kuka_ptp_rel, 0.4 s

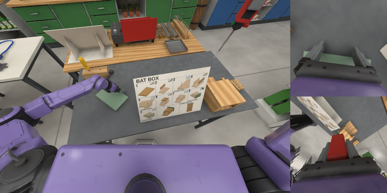R joints 153 23 32 49 79 152 -126, 512 -333 525, -3 -4 -100, 93 -37 -1, 46. L joints 61 62 99 108 50 55 -1, 544 202 24, 42 -31 -85, -60 -80 0, 90. Torso joints 798. Base. Head 0 60. Camera 117 -1 636, 50 0 -87, 0 -100 0

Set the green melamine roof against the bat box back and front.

R: PTP_REL {A1 -0.60, A2 -0.80, A3 0.15, A4 -0.89, A5 0.19, A6 0.27, A7 -0.46}
R: GRIP(35.9)
L: PTP_REL {A1 2.33, A2 -6.96, A3 -0.81, A4 -6.29, A5 2.20, A6 1.43, A7 -4.16}
SET_base({forward -13.1, left -0.4, turn_left 3.53})
